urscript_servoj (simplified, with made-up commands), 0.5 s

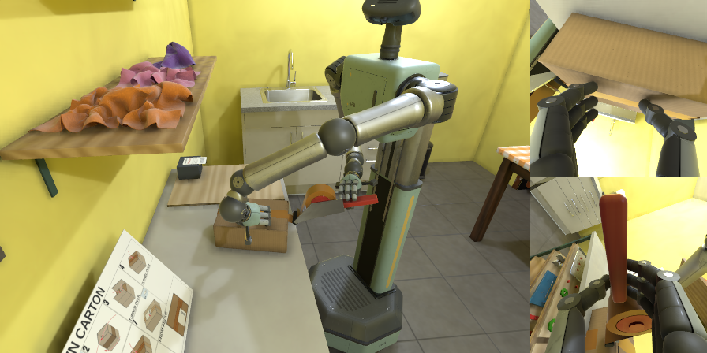R joints -29 16 -56 118 8 2 -2, 270 167 175, 66 75 -2, 19 -14 97, 16, tips 0 -17 145, 23 17 147, 0 16 146, -23 16 146. L joints 85 6 -137 36 -42 79 -62, 586 70 129, -48 -55 -69, 85 -49 -19, 60, tips 0 39 145, 23 -38 147, 0 -38 146, -23 -38 147. Torso joints 831. Base. Camera 870 862 786, -33 -80 -50, -92 38 -1
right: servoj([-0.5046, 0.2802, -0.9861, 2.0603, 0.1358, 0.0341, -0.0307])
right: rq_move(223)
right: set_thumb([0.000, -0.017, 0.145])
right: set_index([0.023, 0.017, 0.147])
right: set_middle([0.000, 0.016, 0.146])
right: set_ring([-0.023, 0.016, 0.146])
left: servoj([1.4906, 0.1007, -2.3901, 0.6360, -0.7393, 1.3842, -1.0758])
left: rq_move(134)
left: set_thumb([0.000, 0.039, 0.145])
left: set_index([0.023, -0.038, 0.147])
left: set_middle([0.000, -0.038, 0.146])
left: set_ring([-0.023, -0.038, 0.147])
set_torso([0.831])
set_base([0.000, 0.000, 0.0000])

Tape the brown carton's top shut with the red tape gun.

right: servoj([-0.4799, 0.2934, -0.9614, 2.0775, 0.1214, 0.0108, -0.0032])
right: rq_move(252)
right: set_thumb([0.000, 0.011, 0.130])
right: set_index([0.023, 0.000, 0.140])
right: set_middle([0.000, 0.001, 0.140])
right: set_ring([-0.023, -0.002, 0.139])
left: servoj([1.4727, 0.0892, -2.4042, 0.6120, -0.7282, 1.3862, -1.0650])
left: rq_move(111)
left: set_thumb([0.000, 0.051, 0.146])
left: set_index([0.023, -0.034, 0.147])
left: set_middle([0.000, -0.038, 0.147])
left: set_ring([-0.023, -0.039, 0.147])
set_base([0.000, 0.000, 0.0001])
